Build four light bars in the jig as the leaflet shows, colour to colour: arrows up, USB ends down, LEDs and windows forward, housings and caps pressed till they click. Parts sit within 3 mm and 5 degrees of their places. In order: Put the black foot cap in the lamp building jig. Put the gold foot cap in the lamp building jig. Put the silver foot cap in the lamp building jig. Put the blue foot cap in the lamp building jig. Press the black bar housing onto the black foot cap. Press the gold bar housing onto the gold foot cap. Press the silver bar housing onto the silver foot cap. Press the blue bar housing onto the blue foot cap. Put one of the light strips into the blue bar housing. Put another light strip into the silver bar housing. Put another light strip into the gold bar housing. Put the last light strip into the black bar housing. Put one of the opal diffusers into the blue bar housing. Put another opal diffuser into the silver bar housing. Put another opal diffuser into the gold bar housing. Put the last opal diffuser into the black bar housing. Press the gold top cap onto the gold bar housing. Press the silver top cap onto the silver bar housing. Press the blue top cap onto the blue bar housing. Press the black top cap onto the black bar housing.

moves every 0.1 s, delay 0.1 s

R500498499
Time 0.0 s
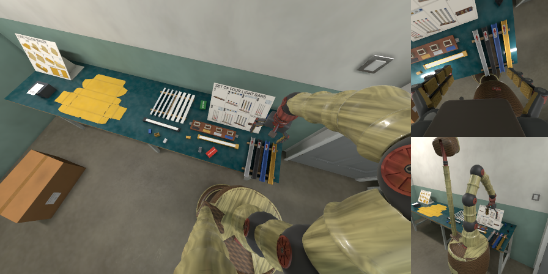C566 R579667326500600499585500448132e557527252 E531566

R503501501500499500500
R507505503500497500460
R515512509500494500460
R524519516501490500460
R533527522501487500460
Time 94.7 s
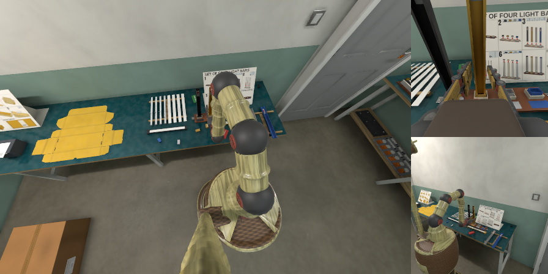C564 R511713415486519597599500514041e520595351 E491564

R503502491499500501500
R504501485
R504500482499499500500
R505502480497498498500
R506505481494497498500
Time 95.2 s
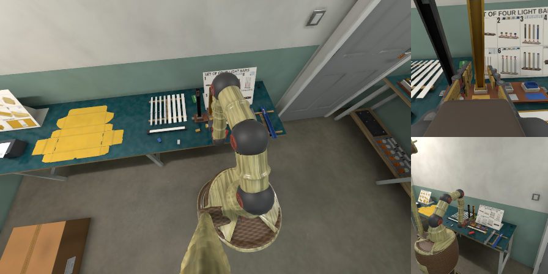C564 R512714409485521597599500515040e521595351 E491564

R509509485488495497500
R513513488482494496500
R521512489478493496500
R528512487475494496500
R538509486474497496500
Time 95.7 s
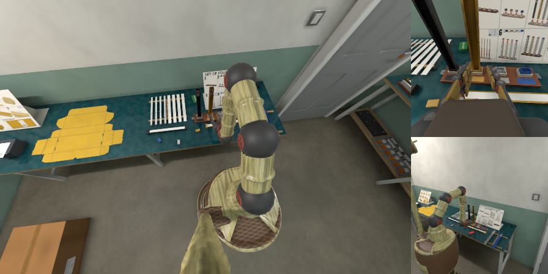C564 R519721401478549584597500525041e532585349 E491564

R545507484473500496500
R553504484474503495500
R558501484475506494500
R561499485477508492500
R563497485478508490500
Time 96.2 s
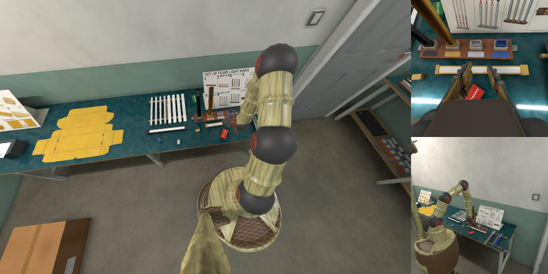C564 R545724393486583554598503521041e552565340 E491564

R563495484479507489500
R562492483480506489500
R560489481479505489500
R558487479478504490500
R554484479477502492500
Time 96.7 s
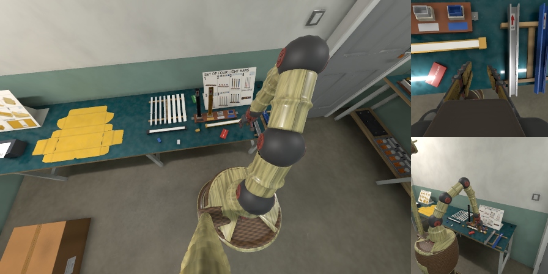C564 R577722383507598519599491512041e563556334 E491564

R547484480476499495500
R537487485476499499500
R528492493479499502500
R523500507485499504500
R519508517490500505500
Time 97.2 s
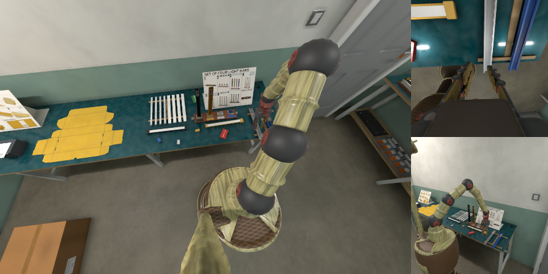C564 R598716375509597479598495518041e572559335 E491564

R516515521495501503500
R512517520499501501500
R506513513501502500500
R502507505501503500500
R500502501
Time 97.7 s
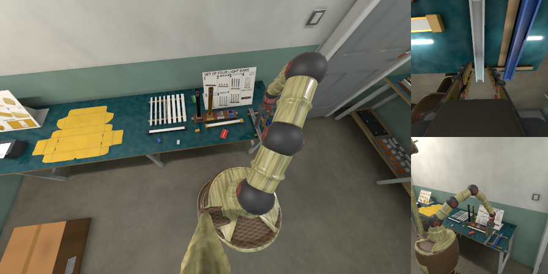C564 R604724384503596473599501515041e579573344 E491564

hold
hold
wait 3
R498498498
hold
R498498499
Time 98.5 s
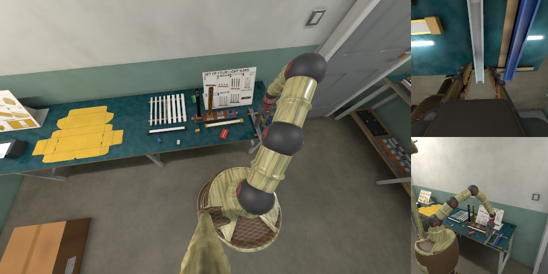C564 R604724385503596473599501514041e579573344 E491564

hold
hold
R499501499
R499505499
R499510500
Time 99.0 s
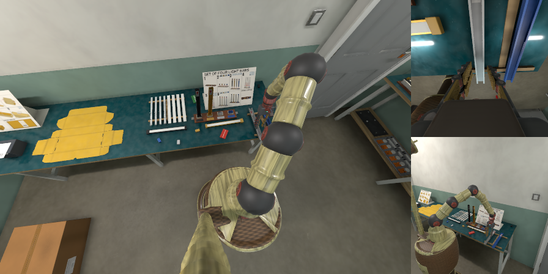C564 R604725385503596473599501514041e579574344 E491564

R499514501
R499517500501500499500
R500517499501500499479
R499512498
R499506499
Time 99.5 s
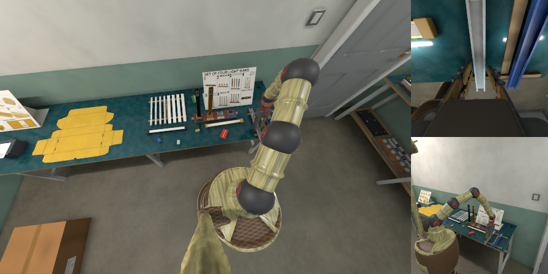C564 R604734385504596473599500514041e580580347 E491564

R499502500
hold
hold
R500498499
hold
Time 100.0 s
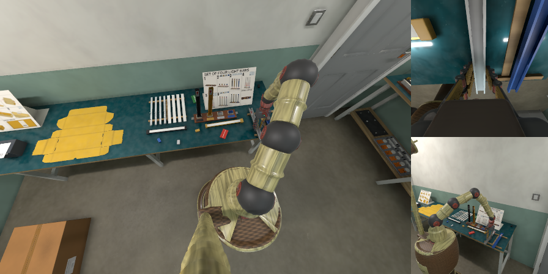C564 R604736385504596473599500514030e580581348 E491564

hold
hold
hold
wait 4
R499495499
R499490499
